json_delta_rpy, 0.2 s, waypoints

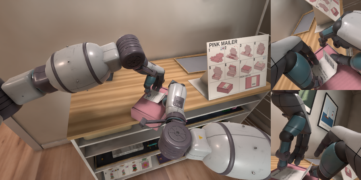R 675 -111 121, 82 0 -57, 53 -35 77, 17, tips 21 31 153, 23 83 155, 9 54 93. L 697 -42 107, -1 -1 -100, -77 64 0, 36, tips 21 -30 153, 30 -86 154, 6 -86 154. Base. Head 4 41. Camera 228 7 512, 75 5 -66, 7 -100 0

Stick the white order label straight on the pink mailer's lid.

{"right": {"position": {"x": 1.1, "y": -1.3, "z": -2.2}, "rotation": {"roll": 0.0, "pitch": 0.0, "yaw": -0.5}, "grip": 0.15, "thumb": {"thumb_x": 0.1, "thumb_y": -0.5, "thumb_z": 0.1}, "index": {"index_x": -0.1, "index_y": -0.1, "index_z": 0.0}, "middle": {"middle_x": 0.0, "middle_y": -0.2, "middle_z": 0.3}}, "left": {"position": {"x": 1.8, "y": -11.4, "z": -11.6}, "thumb": {"thumb_x": 0.0, "thumb_y": 0.9, "thumb_z": -0.5}, "index": {"index_x": 0.0, "index_y": -0.1, "index_z": 0.0}, "middle": {"middle_x": 0.0, "middle_y": -0.1, "middle_z": 0.0}}, "base": {"forward": 0.3, "left": 0.0, "turn_left": 0.0}, "head": {"pan": 0.9, "tilt": 0.0}}
